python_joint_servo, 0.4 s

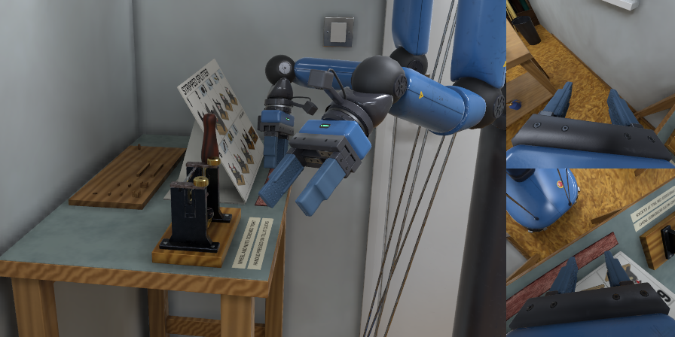R joints -8 -8 104 20 -88 37, 397 -94 69, 7 35 -93, 46 82 34, 51. L joints 42 -9 119 0 -55 167, 432 532 231, 61 55 -57, 55 -81 -18, 66. Torso joints 845. Base. Camera 510 1243 514, -4 -95 -32, -100 4 1
right.servo_j([-0.141, -0.143, 1.808, 0.347, -1.542, 0.645])
right.gripper.move(0.051)
left.servo_j([0.735, -0.158, 2.080, 0.006, -0.962, 2.909])
left.gripper.move(0.066)
torso.move(0.845)
base.move(0.000, 0.000, 0.000)

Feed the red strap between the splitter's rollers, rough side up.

right.servo_j([-0.070, -0.157, 1.789, 0.474, -1.504, -0.089])
